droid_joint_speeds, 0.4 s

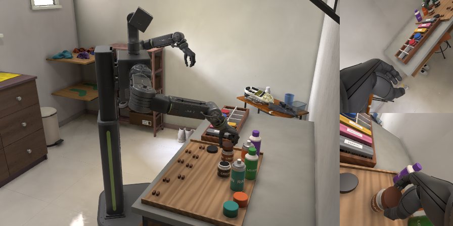R joints 79 99 -94 104 96 -39 -13, 428 -482 97, 0 0 -100, 97 25 0, 49, tips 13 9 105, 20 70 105, 5 71 105, -8 35 47, -18 34 43. L joints 141 87 -123 115 -69 70 163, 429 331 273, 0 0 -100, -71 71 0, 15, tips 13 -25 105, 20 -53 105, 5 -54 105, -9 -34 55, -18 -33 50. Torso joints 687. Base. Camera -15 -1639 734, 15 92 -37, 99 -16 0

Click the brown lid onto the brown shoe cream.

[-0.01, -0.03, 0.00, -0.02, 0.01, -0.01, 0.00, 0.58, 0.000, 0.000, 0.000, 0.000, 0.000, 0.000, 0.000, 0.000, 0.000, 0.000, 0.000, 0.000, 0.000, 0.000, 0.000, 0.00, 0.00, 0.00, 0.00, 0.00, 0.00, 0.00, 0.81, 0.000, 0.000, 0.000, 0.000, 0.000, 0.000, 0.000, 0.000, 0.000, 0.000, 0.000, 0.000, 0.000, 0.000, 0.000, 0.000, 0.000, 0.000, 0.000]
